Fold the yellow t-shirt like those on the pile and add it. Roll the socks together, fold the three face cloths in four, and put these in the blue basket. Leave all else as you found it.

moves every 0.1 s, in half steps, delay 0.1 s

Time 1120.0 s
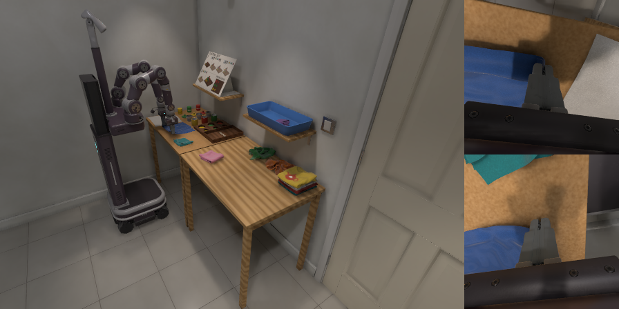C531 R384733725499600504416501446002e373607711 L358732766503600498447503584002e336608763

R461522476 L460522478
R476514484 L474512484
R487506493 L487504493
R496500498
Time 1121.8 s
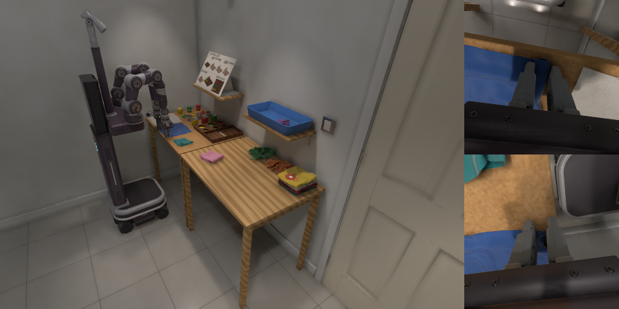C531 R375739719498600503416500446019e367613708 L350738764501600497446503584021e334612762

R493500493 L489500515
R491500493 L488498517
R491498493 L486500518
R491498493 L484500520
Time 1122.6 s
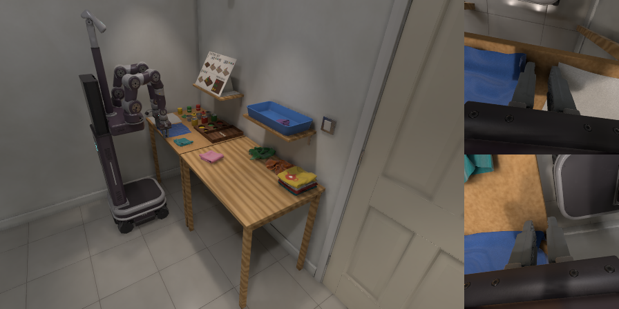C531 R373738717498600503416500446019e365613706 L345737772501600497446503584021e330613767

R498474498 L494472505500500500503
R502468498 L498468502500504500500
R508464495500500500504 L504464500500510500500
R520448494 L510448499500516500500
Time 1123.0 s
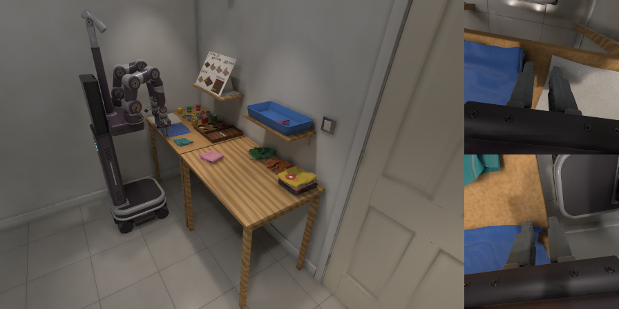C531 R373733716498600503416500446026e364608705 L345732773502600497448504586024e328608768

R530430495 L516430498500522500504
R534424495 L520422500500528500500
R538426496498500500504 L522424500500530500500
R542428498 L524426502500530500500
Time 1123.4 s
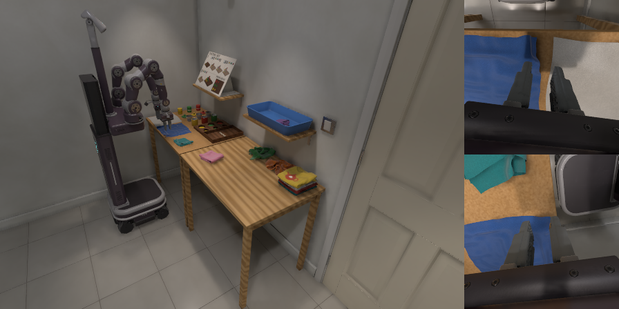C531 R380718716498600503416500446030e366595701 L348717773501600497465503593028e321598765

R546428501 L527428505498530500503
R553428503e489466471 L531428507498530500500e485486495
R553432505 L531434507500528500500
R543448506500500500500 L524450504500522500500
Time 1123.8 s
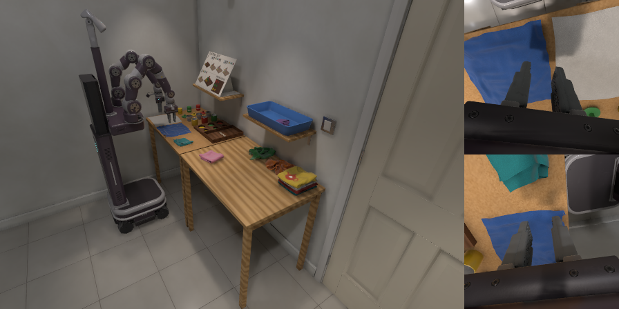C531 R390702716498600503416500446030e363586693 L354701775501600496486504599031e315590762

R529468505500500500503 L516468502500514500500
R514482503 L508484501500508500500
hold
L498498500
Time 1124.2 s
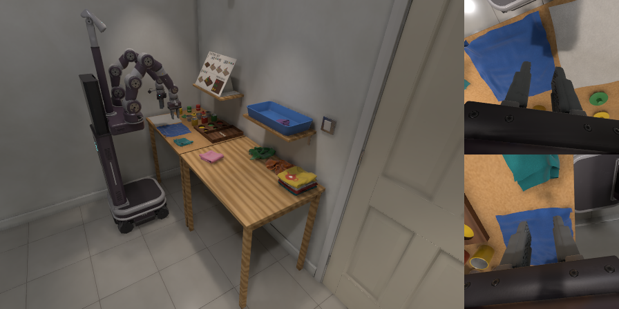C531 R396696717498600503416500446033e362584691 L358695775500600496496504600031e313588761

hold
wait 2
B500497500
B500487499
B500472499
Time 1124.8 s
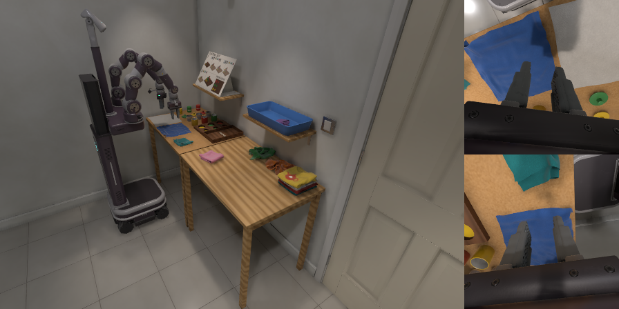C531 R396696717498600503416500446033e362584690 L358695775500600496496504600031e313588760

B499459499
B499449498
B499443497
B499441498
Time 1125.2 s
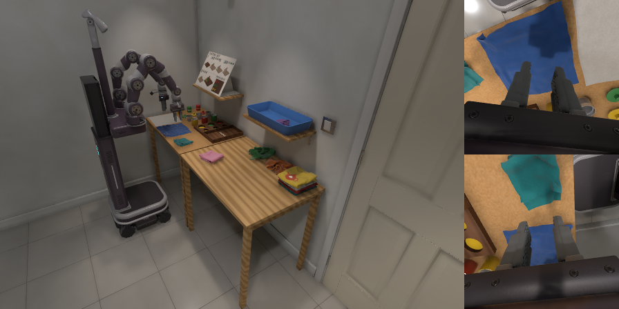C531 R405696702498600503415500447033e371584676 L367695761500600496496504600031e322588746

B499442498
B499447498
B499457498
B499469499
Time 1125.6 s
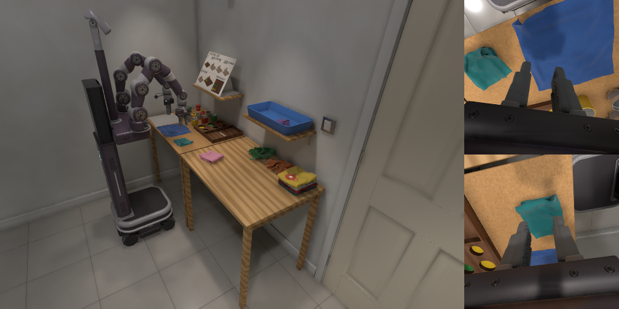C531 R418696680498600503415500447033e384584655 L381695739500600497497503600031e336588725

B500483499
hold
hold
hold
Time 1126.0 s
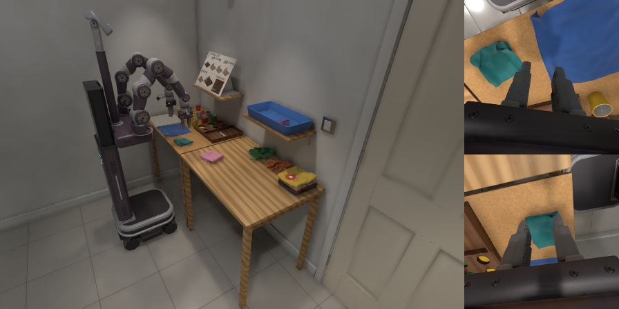C531 R423696672498600503415500448033e388584647 L386695731500600497497503600031e340588718

hold
hold
hold
hold
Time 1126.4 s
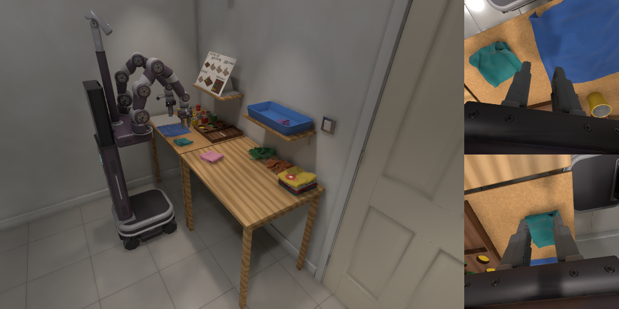C531 R423696673498600503415500448033e388584647 L385695732500600496497504600031e340588718

hold
R495500507500506500500 L498500502500498500500
R493504513500514500500 L499500506
R490510525500524500500 L499502512500494500500
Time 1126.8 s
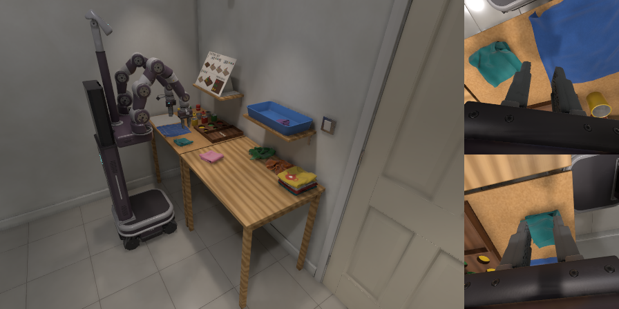C531 R423696674498600503414500449033e388584647 L385695732500600496497504600031e340588718

R487514535498532500500 L500504516500492500500
R486518540498538500500 L502506518500492500500
R486518540500538500500 L502506518500492498500
R486518538500538500500 L500506516500492500500
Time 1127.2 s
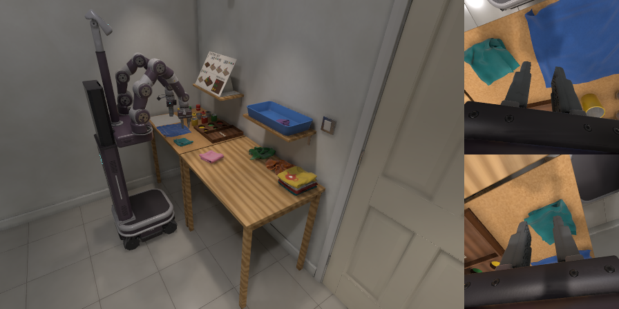C531 R421700681499600502405499470033e389586653 L386696736500600496492504600031e342589720

R487518535500538500500 L498506516502492500500
R487520535500538500500 L500506518502492500500
R487522535500536500500 L502506516500492500500
R489522535500536500500 L500506516500490500500
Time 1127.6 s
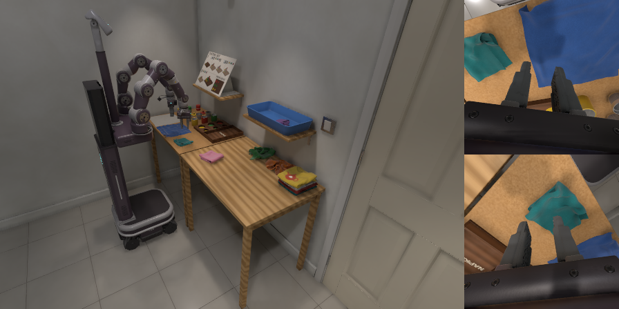C531 R418704689500600501400500499033e390590660 L386698740500600496486504599031e343590722

R491522535500538500500 L500508518500490498500
R489522531500538500500 L500508516500492498500
R489522531500538500500 L500508516500492500500
R489524531502538500500 L500508516500492500500
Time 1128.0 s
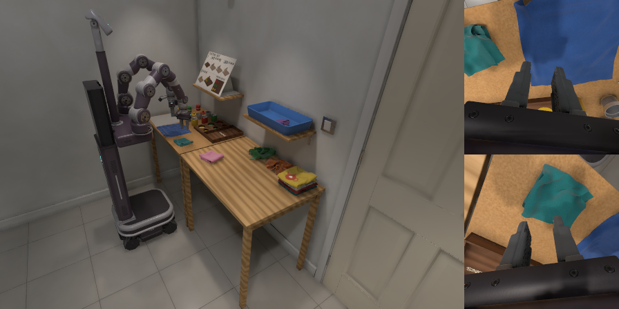C531 R416710697500600500404500527033e391594666 L386700743501600496479504598031e344591725

R489526531502538500500 L500508516500494500500
R491526531500538500500 L498510516500494500500
R491528531500536500500 L497510514500492498500
R493528529502536500500 L499510514498492498500
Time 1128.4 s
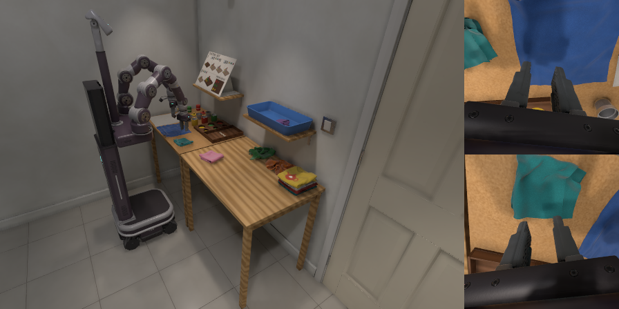C531 R414715704500600499416501554033e392600673 L386702747501600495474505596031e346593727

R493530527502538500500 L500510516498492500500
R493530527502538500500 L500510516500492500500
R492530525502536500500 L499510514500494498500
R494522519502526500500 L499508510500494498500
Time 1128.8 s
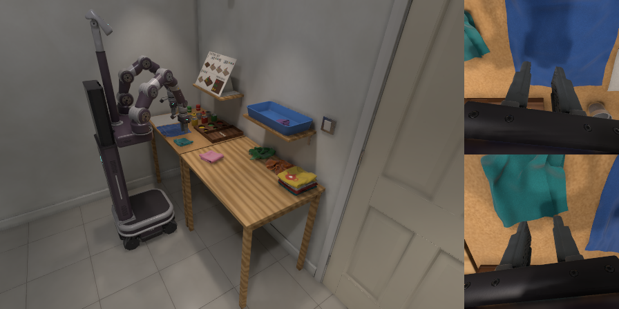C531 R413722710500600499434501576033e393606679 L386705751502600494468506594031e347595730

R495514511502518500500 L498504504500496500500
R498506504 L498500500
hold
L500498498500500500500
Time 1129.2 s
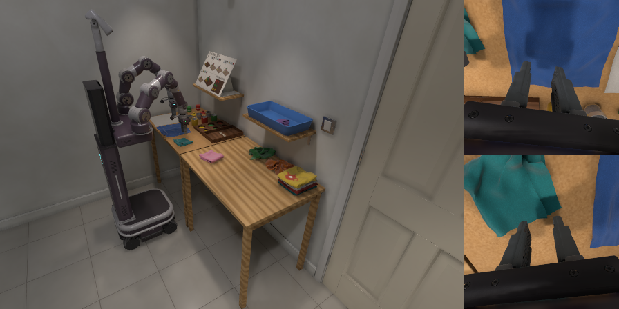C531 R412726714500600500446500584033e393609682 L386706753502600494465507593031e348596732

R498498498
hold
R499500494500498500500
R503504490500496500500
R505512485500490500500
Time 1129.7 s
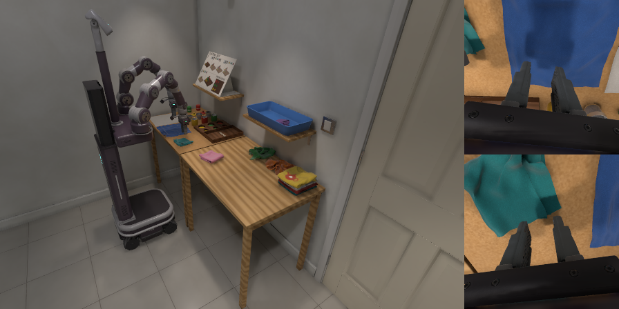C531 R412726713500600500446500584033e393609682 L386706753502600493465507593031e348596732

R506520481500486500500
R504524483500486500500
R503526488500486500500
R501530492500486500500
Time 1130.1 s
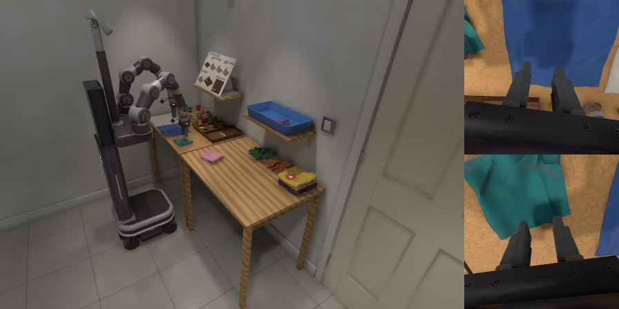C531 R413731710500600500439500579033e395612682 L387706753502600493465507593031e348596732

R499532494500486500500
R500524498500490500500
R500516498500494500500
R500508498
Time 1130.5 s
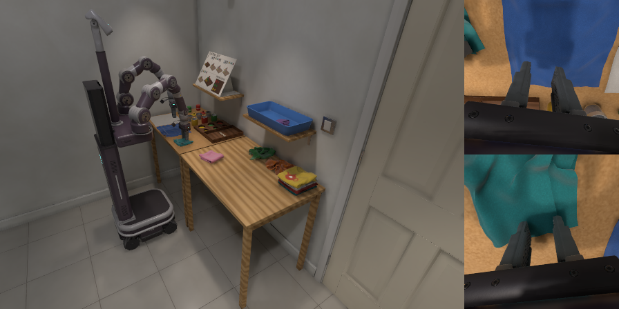C531 R414737709499600499431500573033e397617684 L387706753502600493465507593031e348596732

hold
hold
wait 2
R498502498
hold
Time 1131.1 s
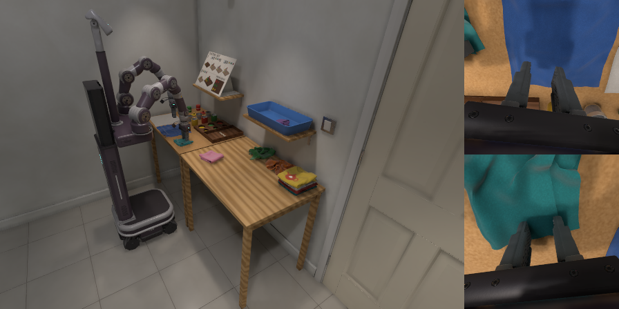C531 R414738709499600499430500572033e397618685 L386706753502600493465507593031e348596732

R500504500
R500504500502498500497
R500502498502498500496
R498502498500500500500
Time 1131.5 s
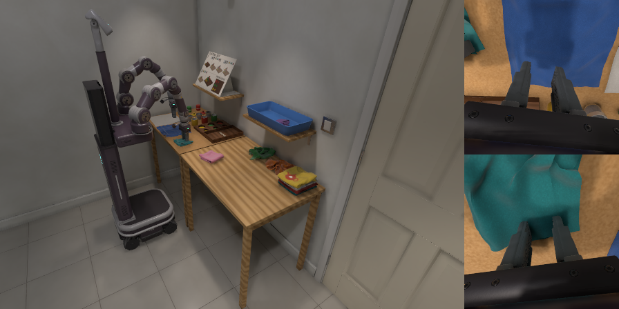C531 R414739709499600500430500571030e397619685 L386706753502600493465507593031e348596732

R498504498500500500503
R496504500500500500500
R496502500500500500497
R496502500500500500494
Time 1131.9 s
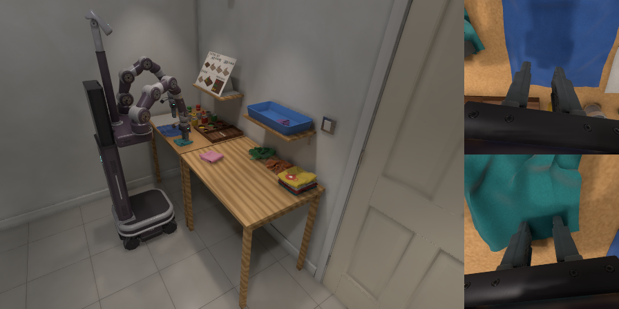C531 R413740709500600500430500571032e397619685 L386706753502600493465507593031e348596732

hold
R496502500500500500497
hold
R496504500500500500497
